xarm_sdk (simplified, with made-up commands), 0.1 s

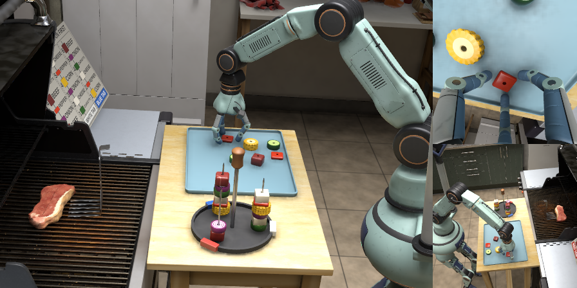R 528 -100 964, 1 0 -100, 98 19 0, 53, tips 0 -34 147, 30 17 147, -30 17 147. Base. Camera 18 1499 1832, 28 -83 -47, -94 -35 6
arm.set_servo_cartesian([528.2, -99.5, 963.8, 179.7, 0.1, 100.8])
arm.set_gripper_position(314)
arm.move_thumb(0.0, -34.1, 146.8)
arm.move_index(30.0, 17.2, 146.5)
arm.move_middle(-29.5, 17.2, 146.7)
base.move(0.0, 0.0, 0.0)

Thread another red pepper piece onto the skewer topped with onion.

arm.set_servo_cartesian([528.1, -99.6, 962.8, 179.8, 0.1, 100.8])
arm.set_gripper_position(261)
arm.move_thumb(0.0, -29.1, 146.8)
arm.move_index(26.0, 15.2, 146.5)
arm.move_middle(-24.5, 14.2, 146.7)
base.move(0.1, 0.0, 0.0)
